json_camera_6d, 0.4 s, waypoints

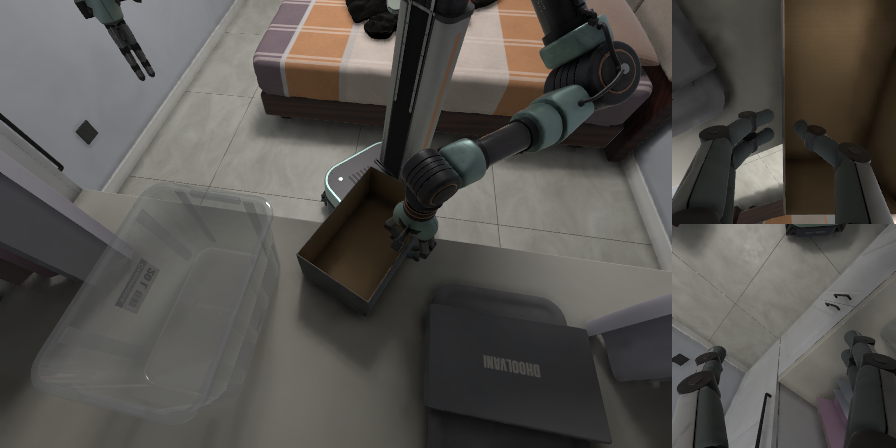R -488 -406 744, 3 51 86, 57 70 -43, 126, tips 0 -75 146, 12 74 147, -12 74 147. L 156 48 682, 3 51 86, -78 -53 34, 22, tips 0 20 145, 12 -19 147, -12 -18 146. Camera 731, -3 -51 -86
{"right": {"position": [-0.488, -0.406, 0.744], "rotation": [0.822, -0.504, 0.266, 0.569, 0.699, -0.433], "gripper": 0.126, "thumb": [0.000, -0.075, 0.146], "index": [0.012, 0.074, 0.147], "middle": [-0.012, 0.074, 0.147]}, "left": {"position": [0.156, 0.048, 0.682], "rotation": [-0.631, 0.677, -0.380, -0.775, -0.530, 0.343], "gripper": 0.022, "thumb": [0.000, 0.020, 0.145], "index": [0.012, -0.019, 0.147], "middle": [-0.012, -0.018, 0.146]}}

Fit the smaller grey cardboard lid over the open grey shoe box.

{"right": {"position": [-0.488, -0.406, 0.744], "rotation": [0.822, -0.503, 0.267, 0.569, 0.699, -0.434], "gripper": 0.126, "thumb": [0.000, -0.075, 0.146], "index": [0.012, 0.074, 0.147], "middle": [-0.012, 0.074, 0.147]}, "left": {"position": [0.165, 0.063, 0.631], "rotation": [-0.574, 0.683, -0.452, -0.819, -0.461, 0.343], "gripper": 0.022, "thumb": [0.000, 0.019, 0.145], "index": [0.012, -0.019, 0.147], "middle": [-0.012, -0.019, 0.146]}}
